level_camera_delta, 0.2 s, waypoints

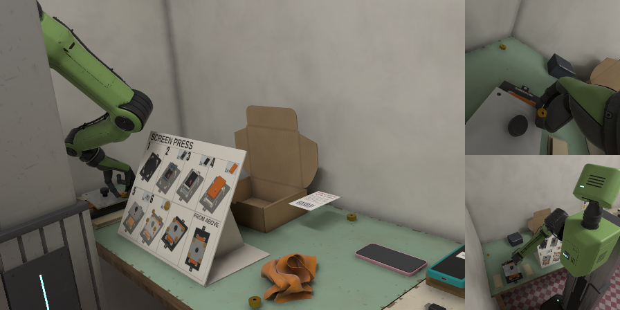R -406 478 1457, 3 100 3, 87 -3 48, 18, tips 14 32 124, 24 64 125, 6 67 126, -10 43 56. Base. Camera 528, -3 26 97, 99 10 0

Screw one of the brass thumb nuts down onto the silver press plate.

R504500499494443504504t500496500i500501499m501502499r500499500 B500500500
